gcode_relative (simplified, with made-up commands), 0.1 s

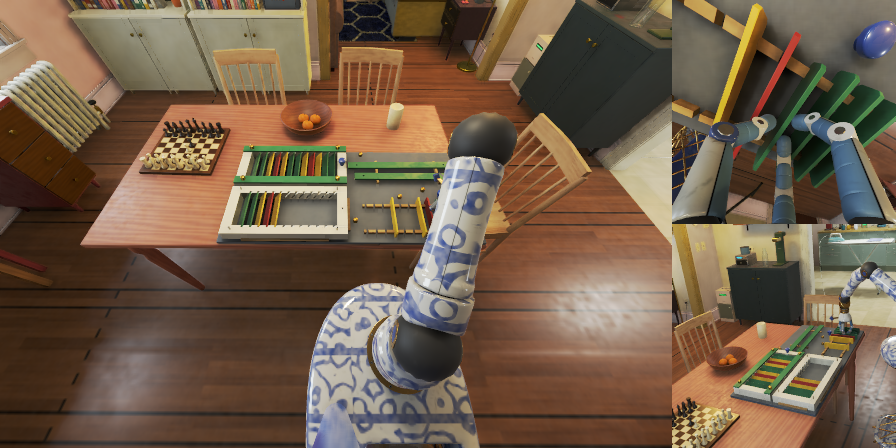R 513 -240 56, 0 -1 -100, -1 -100 1, 22, tips 0 -19 147, 16 10 146, -16 9 147. Base. Head 0 57. Camera 10 151 783, 54 0 -84, 0 -100 0

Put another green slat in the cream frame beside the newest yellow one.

G91 G1 X0.0 Y0.0 Z0.0 A0.0 B0.0 C0.0 S20.7
M100 (thumb) 0.0 2.0 -0.2
M100 (index) -1.2 -0.5 -0.1
M100 (middle) 1.6 -0.6 -0.1
